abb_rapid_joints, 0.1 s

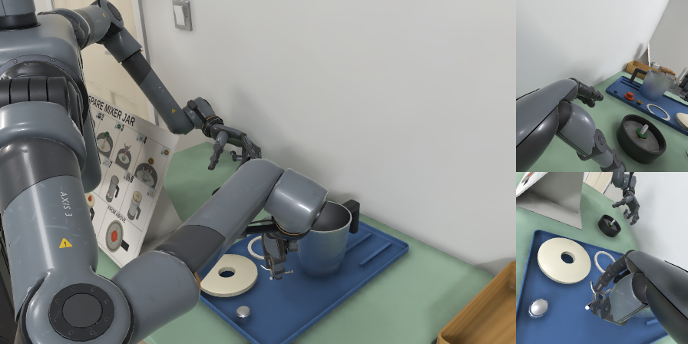R joints -4 67 -16 133 83 -62 -40, 390 -205 75, 0 0 -100, 20 98 0, 5, tips 16 32 123, 25 62 124, 6 44 67, -13 40 59. L joints 56 84 -112 98 28 46 92, 455 246 67, -27 -79 -55, -92 38 -9, 96, tips 17 13 122, 29 -106 123, 6 -107 125, -13 -40 67. Torso joints 675. Base. Camera 140 -845 618, 29 84 -45, 94 -35 -4
T_ROB_R: MoveAbsJ [-4.5,67.5,-15.7,133.3,82.9,-61.8,-39.8], vmax, fine, tool0;
T_ROB_R: g_MoveTo 4.8;
T_ROB_R: Set_thumb [16.3,31.5,123.2];
T_ROB_R: Set_index [24.8,61.6,124.1];
T_ROB_R: Set_middle [5.6,44.1,66.8];
T_ROB_R: Set_ring [-13.3,40.4,58.9];
T_ROB_L: MoveAbsJ [56.2,84.2,-112.1,97.7,27.9,46.4,91.6], vmax, fine, tool0;
T_ROB_L: g_MoveTo 96.0;
T_ROB_L: Set_thumb [16.9,12.9,121.9];
T_ROB_L: Set_index [29.1,-106.0,123.5];
T_ROB_L: Set_middle [5.6,-106.9,124.6];
T_ROB_L: Set_ring [-13.1,-40.2,66.7];
Set_torso [675.3];
Set_base [0.0,0.0,0.0];

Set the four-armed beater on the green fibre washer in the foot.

T_ROB_R: MoveAbsJ [0.8,66.0,-20.0,136.4,81.1,-64.3,-36.4], vmax, fine, tool0;
T_ROB_R: g_MoveTo 0.1;
T_ROB_R: Set_thumb [18.3,40.6,121.2];
T_ROB_R: Set_index [23.8,53.7,122.1];
T_ROB_R: Set_middle [5.6,44.1,63.8];
T_ROB_R: Set_ring [-13.3,41.5,57.7];
T_ROB_L: MoveAbsJ [56.2,84.2,-112.1,97.5,27.9,46.4,91.7], vmax, fine, tool0;
T_ROB_L: Set_thumb [16.8,12.6,122.0];
T_ROB_L: Set_index [29.1,-105.9,123.5];
T_ROB_L: Set_ring [-12.9,-40.2,66.6];
Set_base [0.1,0.0,0.0];
